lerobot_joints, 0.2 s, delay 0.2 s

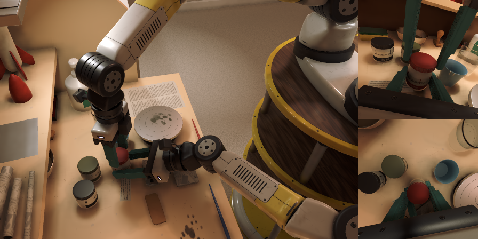R joints -1 71 34 58 -45 65 -115, 740 33 71, -1 0 -100, -45 -89 0, 52. L joints 54 106 65 109 -5 -42 78, 739 35 21, 86 -35 -37, -38 -93 0, 50. Camera 703 550 706, -17 -68 -71, -97 23 1
{"right_j1.pos": -0.7, "right_j2.pos": 70.9, "right_j3.pos": 33.6, "right_j4.pos": 58.4, "right_j5.pos": -45.5, "right_j6.pos": 65.4, "right_j7.pos": -115.5, "right_grip.pos": 47, "left_j1.pos": 54.1, "left_j2.pos": 105.6, "left_j3.pos": 65.4, "left_j4.pos": 109.4, "left_j5.pos": -4.9, "left_j6.pos": -41.8, "left_j7.pos": 78.1, "left_grip.pos": 46}

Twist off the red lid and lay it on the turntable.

{"right_j1.pos": 2.9, "right_j2.pos": 63.9, "right_j3.pos": 33.9, "right_j4.pos": 69.4, "right_j5.pos": -45.0, "right_j6.pos": 62.8, "right_j7.pos": -113.2, "right_grip.pos": 38, "left_j1.pos": 54.1, "left_j2.pos": 105.5, "left_j3.pos": 65.4, "left_j4.pos": 109.5, "left_j5.pos": -4.8, "left_j6.pos": -41.8, "left_j7.pos": 78.1, "left_grip.pos": 59}
